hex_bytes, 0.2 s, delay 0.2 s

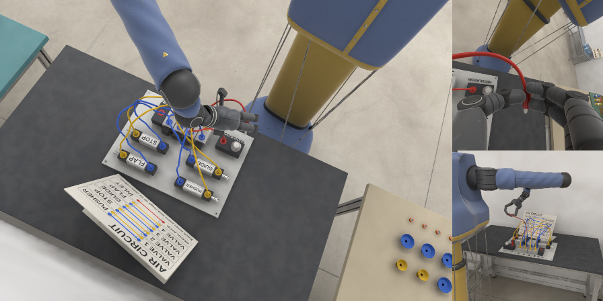R 164 899 407, 69 68 24, 71 -61 -35, 1, tips 0 -15 158, 15 6 161, -15 13 160. Base. Camera 1251, 10 94 32, 99 -10 0

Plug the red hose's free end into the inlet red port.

93969A74B69382D90DFFF800800800800800800800800800800800800
